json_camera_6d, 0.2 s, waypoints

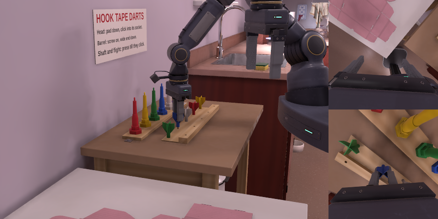R 49 26 1368, 0 97 26, -41 -23 88, 21. L 208 -88 819, 1 97 26, -18 -25 95, 110. Camera 1266, 0 -97 -26
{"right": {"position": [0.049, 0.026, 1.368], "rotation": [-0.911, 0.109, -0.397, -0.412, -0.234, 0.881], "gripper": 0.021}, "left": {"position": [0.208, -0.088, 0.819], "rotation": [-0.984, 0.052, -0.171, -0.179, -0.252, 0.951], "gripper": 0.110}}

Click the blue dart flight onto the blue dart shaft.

{"right": {"position": [0.038, -0.040, 1.380], "rotation": [-0.912, 0.112, -0.394, -0.410, -0.230, 0.883], "gripper": 0.000}, "left": {"position": [0.208, -0.088, 0.819], "rotation": [-0.984, 0.052, -0.172, -0.180, -0.252, 0.951], "gripper": 0.110}}
